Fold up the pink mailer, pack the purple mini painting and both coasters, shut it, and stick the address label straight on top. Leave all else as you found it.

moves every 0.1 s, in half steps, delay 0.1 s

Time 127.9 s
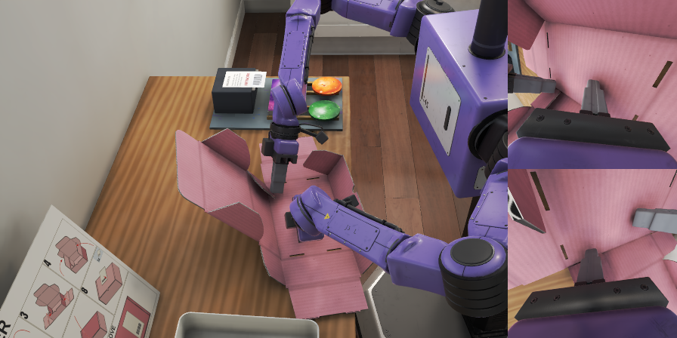C543 R496738484481587455523459412000e529664586 L511741462493581558510558419000e567669371

R494500496500500500500e498508496
R517484512501500493500e508500516
R538466526504500485500 L501504502
R546436538504500473500 L501484502
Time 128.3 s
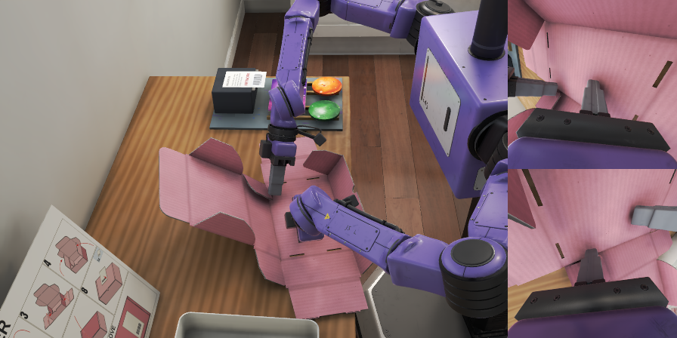C543 R498736485484588455522459412000e529664587 L511741462493581558510558419000e567669371

R545412545505500466500 L504458498
R541394551504500464500e532464542 L514426484
R541394551504498467500 L526410467
R531424540504498476500 L527428469
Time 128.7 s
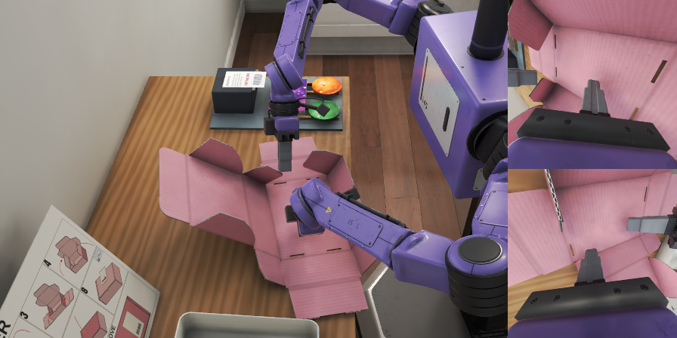C543 R505721493500590457514457411000e535658594 L513732460493582557510558419000e572666369

R518458522 L517460480
hold
hold
hold
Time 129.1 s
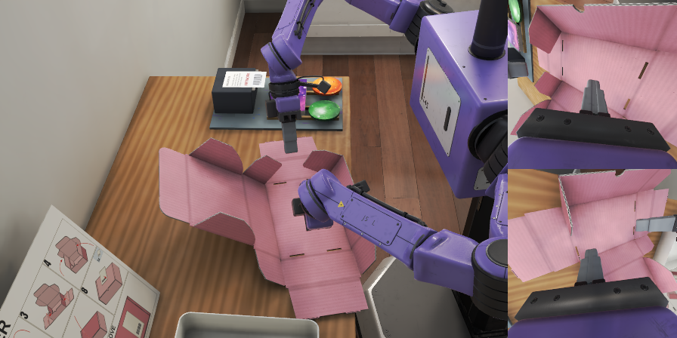C543 R507716496505591458512458410000e536657596 L515727458493582557510558419000e576665367

hold
hold
L522458487496500496500
R502502495504500500500 L549422469488500490500e547488483
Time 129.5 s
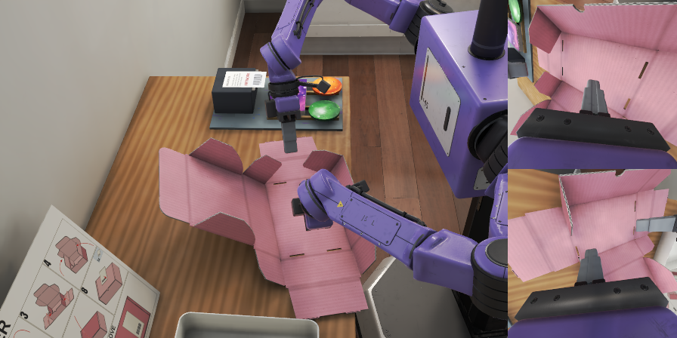C543 R507716496506591458512458410000e536657596 L515726458494582557510557419000e576665367

R515504468526500503500 L593422449485500487500
R530512440548500507500 L629454436484500486500
R537536426558500509500e454434337 L651484427485504479500
R531570433552500510500e463464344 L656502422489510470500
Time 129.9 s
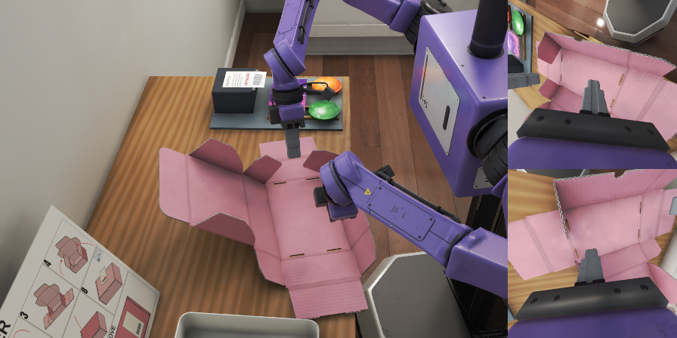C543 R510718488504597477513477404000e531648580 L533716448499587550514549414000e593667362

R520610454532500506500e467512389 L642526422505514466500
R511634477515500504500e470544426 L620554427524512472500
R505620493e476552461 L577592435535502494500
R503588496 L538616447534492514500
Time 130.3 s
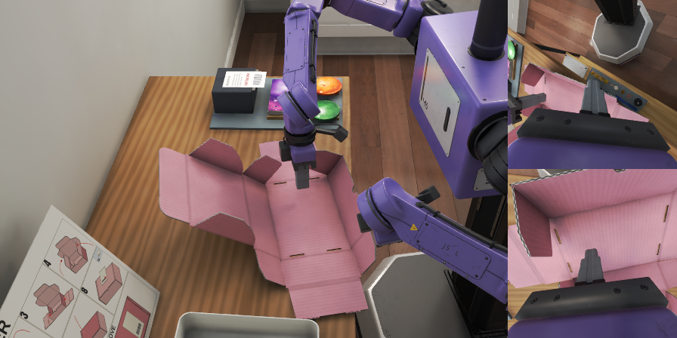C543 R513737483502600492513492401000e525652564 L553723436514581557517555418000e617683361

R504546498 L514598466522488518500
L505556484511492513500
R501510502
hold
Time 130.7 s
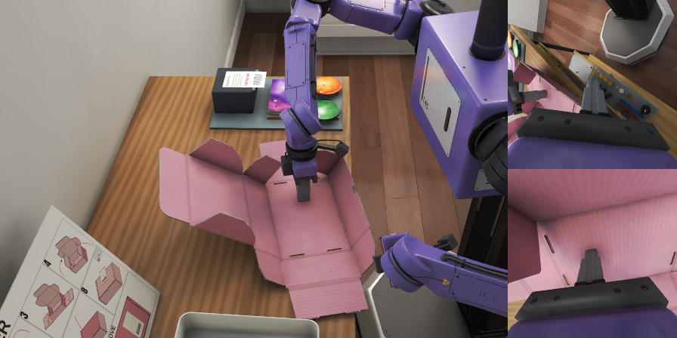C543 R513742482501600491513491401000e525654563 L555735431504575566516564425000e631691366

L498502501498500501500
hold
hold
hold
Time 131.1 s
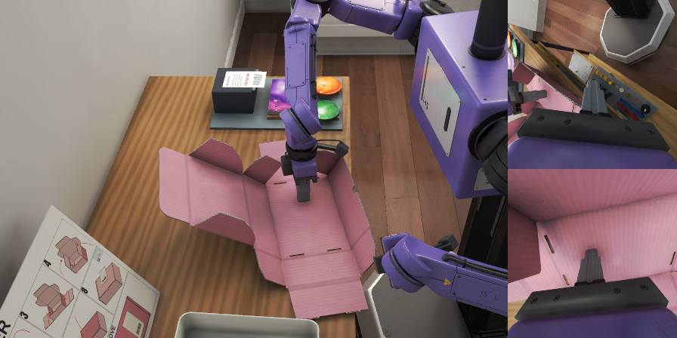C543 R513742482501600491513491401000e525655563 L555735431504576565515564425000e631691366

L475506495496498513500
L451510491492496529500
L429514488490494538500
L420510491489494537500
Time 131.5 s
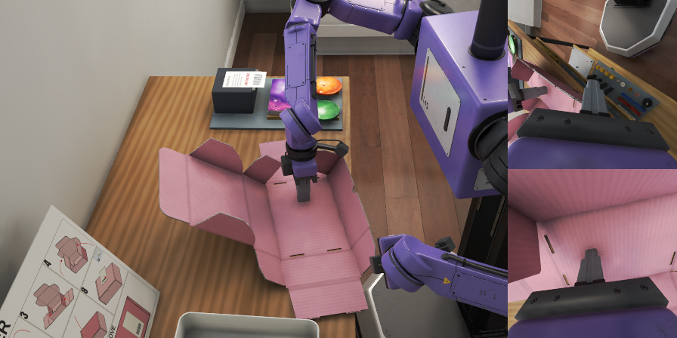C543 R513742482501600491513491401000e525655563 L549736430494578563509563423000e630692366

L411504497491496522500
L405498507489496505500
L407496524487498487500
L416496542482498473500
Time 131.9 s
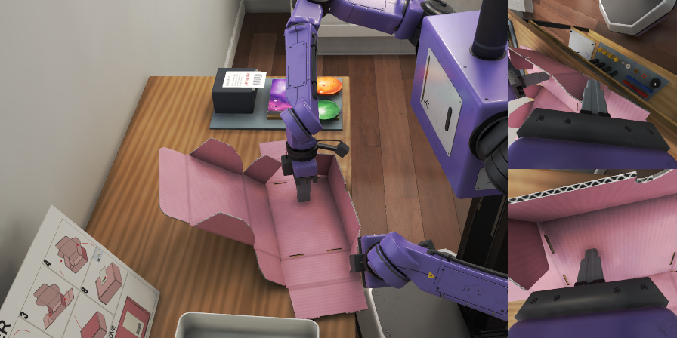C543 R513742482500600491513491401000e525655563 L535736431488580558506559420000e616684361

L434492555479500466500
L456492564479500462500
L478502576482500460500
L494512586487500460500
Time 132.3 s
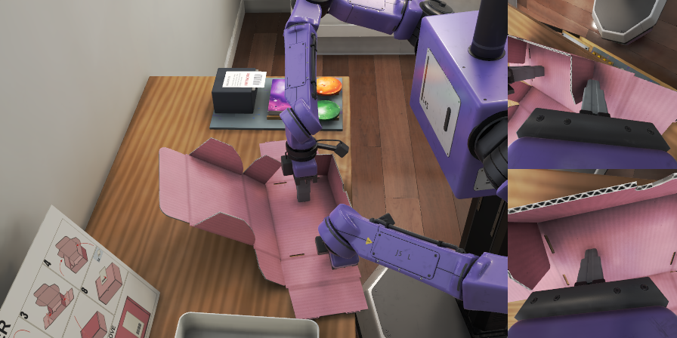C543 R513742482501600491513491401000e525654563 L526735441506588548517546413000e586664364

L512520590494500470500
L524524589498500479500
L529518566
L524512539
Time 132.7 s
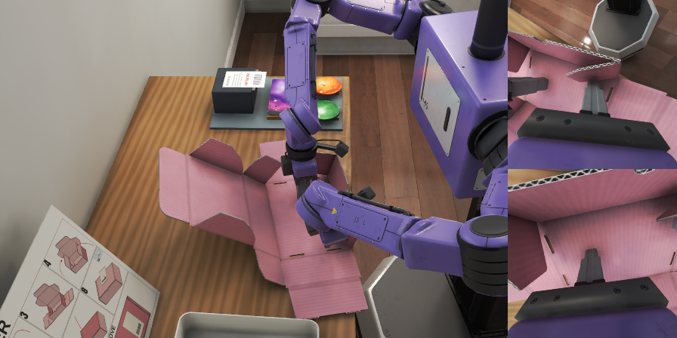C543 R513742482501600491513491401000e525654563 L529738455519587545523540411000e569657372

hold
L504500503
L483486488499500507500
L460468473499500516500
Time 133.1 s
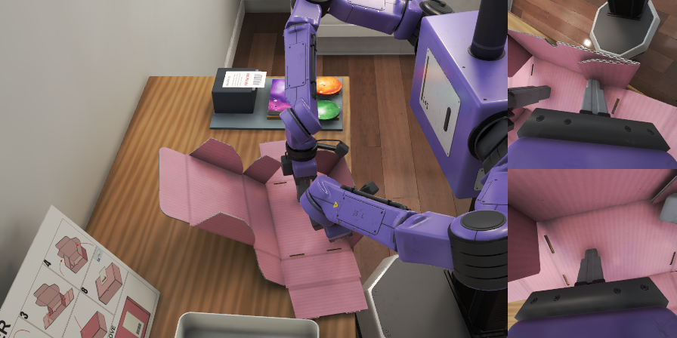C543 R513742482501600491513491401000e525655563 L531738457519587545523541412000e569656373

L427448452496500527500
L403436430494500532500
L392436409492500533500e533496486
L391442393489502528500e529500486
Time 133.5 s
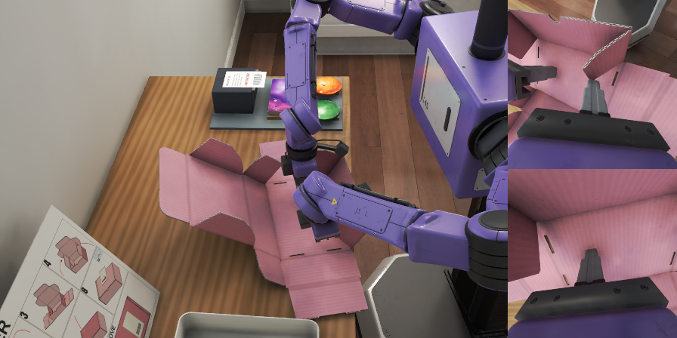C543 R513742482501600491513491401000e525655563 L517729447504590543516542411000e574654370

L387454391489502519500e502500499
L378466398489500510500e469492518
L367478408489500501500e435488539
L361488419488500495500e413492555
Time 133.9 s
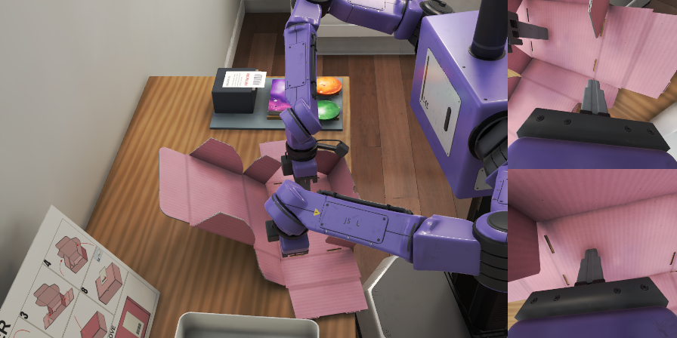C543 R513742482501600491513491401000e525654563 L498722430497592538513538408000e572654372

L378518438493500490500
L404546461498500487500
L448574481501500488500
L488582495500500491500
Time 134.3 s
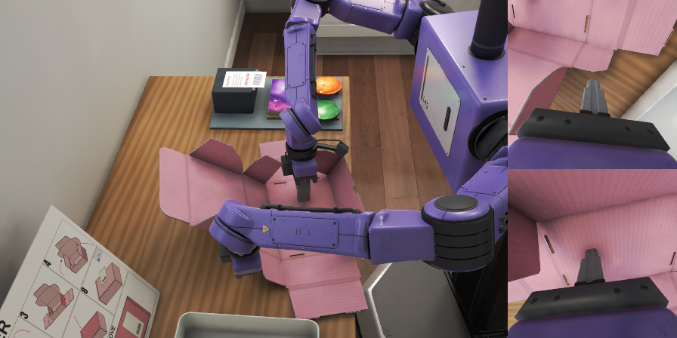C543 R513742482501600491513491401000e525654563 L481727422503593536515535407000e558656381

L533568504
L567546509
L587524513e559498453
L592512519e567498451
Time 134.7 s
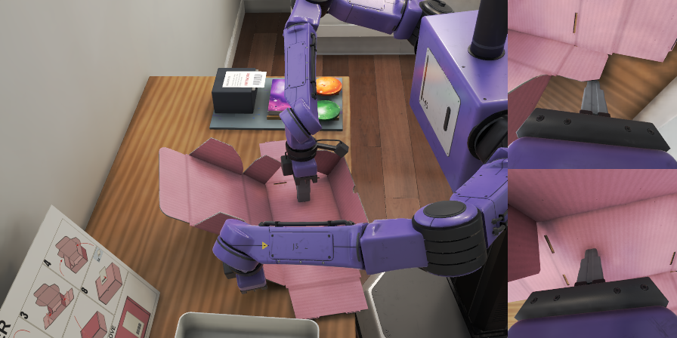C543 R513742482501600491513491401000e525654563 L489736422505593535515534407000e561658378

L593506525501500502500
L592502537501500506500
L582502553503500514500
L566500570505500524500
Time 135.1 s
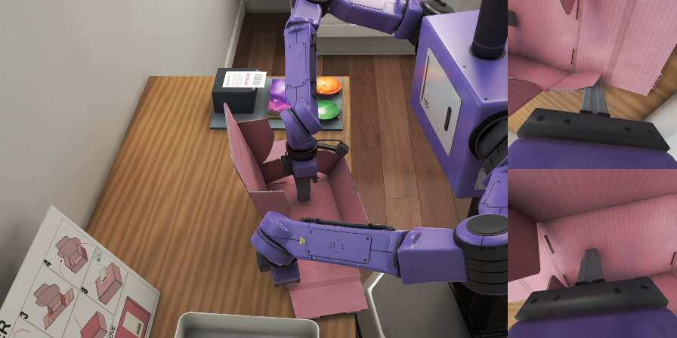C543 R513742482500600491513491401000e525654563 L503735427500593536514536408000e573657370

L541500578508500534500
L518494581509502540500e534514483
L495504580504502540500e503506496
L476514581501502538500
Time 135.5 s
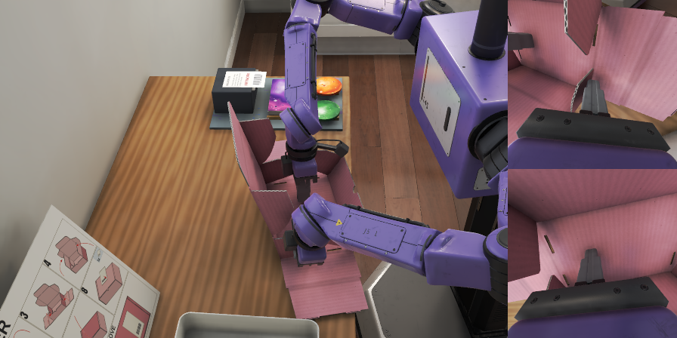C543 R513742482501600491513491401000e525654563 L508735439482590539506541409000e579659367

L457520580498500528500
L446522572498500519500
L450516552500500509500
L461510529
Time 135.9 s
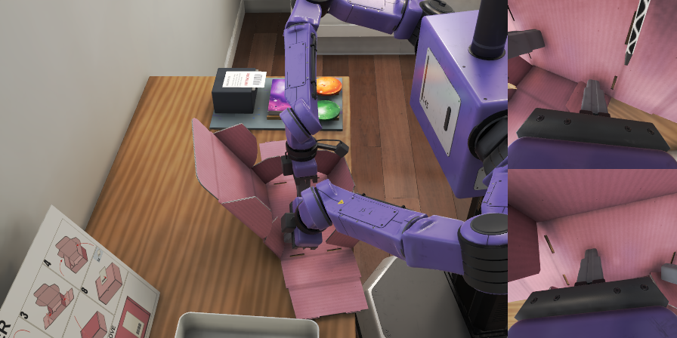C543 R513742482501600491513491401000e525654563 L502738451470588538501540408000e569655373

L476504510
L492500502
L520486495501500493500
R501506502 L547468486502500486500e538500479
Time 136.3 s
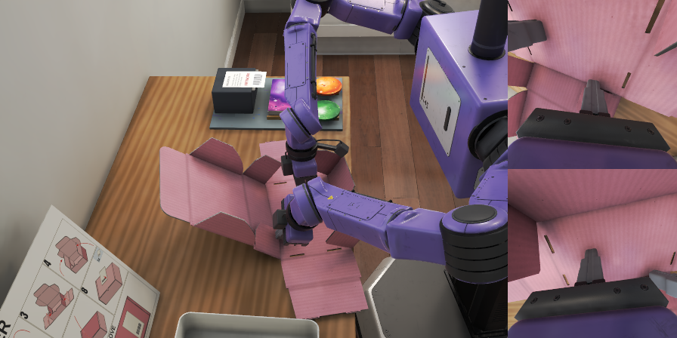C543 R513742482501600491513491401000e525654563 L500738452471587539501541409000e567655374

R501486502 L557438476504500473500e555498471
R499460503 L558412469505500466500e559496471
R494422501 L555394463506502463500
R492400502e518456518 L553394462505502466500
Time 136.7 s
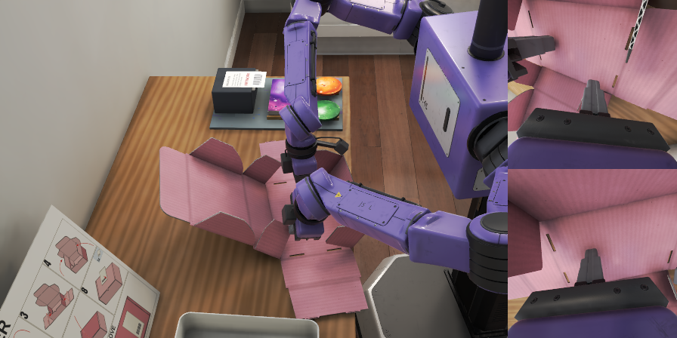C543 R512735482501600491513491401000e526652564 L510724447487590541509542410000e576654370

R492418502 L539422471504502476500
L523458484
hold
R498498501
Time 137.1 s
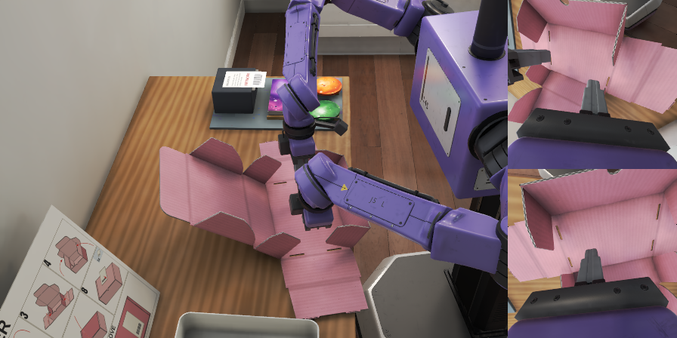C543 R512726482501600491513491401000e528647566 L514716444494590542511543410000e581653368

hold
hold
hold
R508460521500500500540 L520504472492500497540
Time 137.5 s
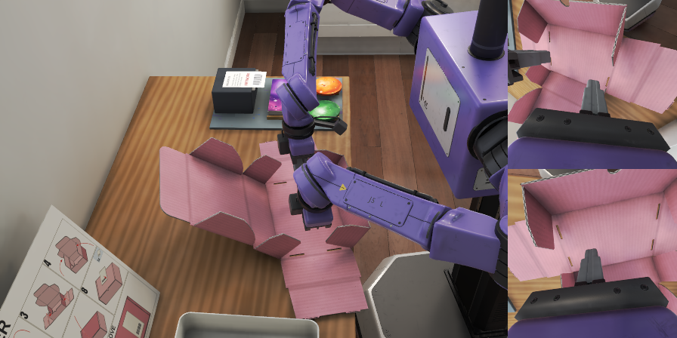C543 R512726483501600491513491401000e528647566 L514716444494590542511543410000e581653368

R513426545500500500540e527464554 L538506441485500496540
R508426588500500500540e538472593 L547510414479500497540
R497460624500500500540e542496620 L542514405476500496540
R481498650502500499540e546520633 L526520400474500497540
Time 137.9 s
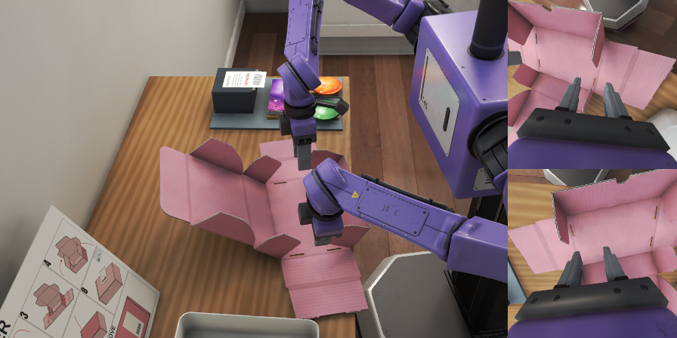C543 R513716494500600491513491401069e533643578 L520718432495594534512534407072e589657364

R471520657501500497525e551536633 L513526400473500496522
R467538648e550548618 L502548414473500496500
R469558634e545554598 L500570433475500495500
R471592604e528562569 L497592450475500495500
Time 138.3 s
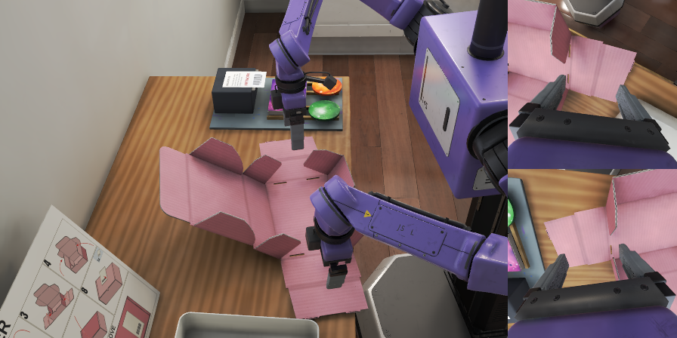C543 R508721518501600490513490401094e541650599 L521724418497598520512520403094e593662362

R476620572e509562540 L495598462476500496500
R484614539e494552514 L494586479481500498500
R492586515 L496568493
R500550500 L499542503
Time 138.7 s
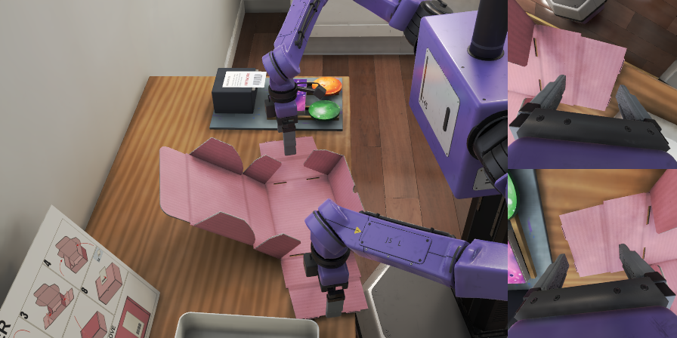C543 R505738527502600491513491401094e541659603 L520739414499600509513509401094e588661364

R504528494 L502524508
R504512489 L499510512
R501506488 L497504513
R502504486 L498504514
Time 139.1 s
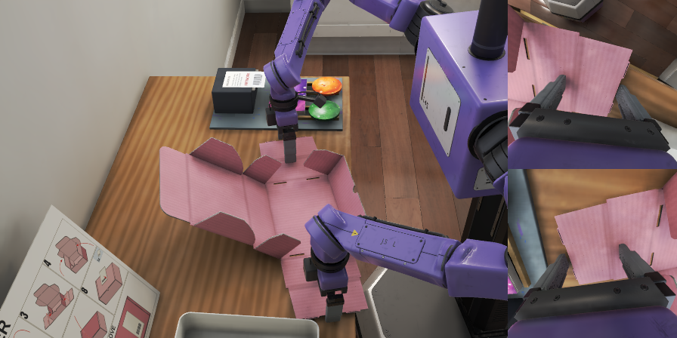C543 R505741526501600492513492401094e540660602 L520742415499600508513508401094e585660365

R501502484 L497502513
R501496488 L497496508
R502488490 L499486507
R502474490 L498474510
